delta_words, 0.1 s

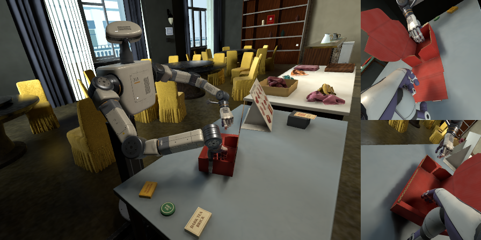R 116 556 713, -5 99 -9, 41 10 90, 96, tips 15 -12 123, 21 106 124, 4 106 126, -13 107 122, -27 102 104. L 244 554 1075, 0 100 -8, -1 8 100, 27, tips 16 -18 107, 16 -76 108, 7 -44 74, -10 -40 66, -22 -39 60. Base. Camera 597, -3 40 92, 100 8 0

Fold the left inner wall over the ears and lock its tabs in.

R left 1 up 1 away 1t500500500i500500500m500500500r500500500l500503499 L up 1 open 1t500500500i500499500m500500500r500500500l500500500 B500500500
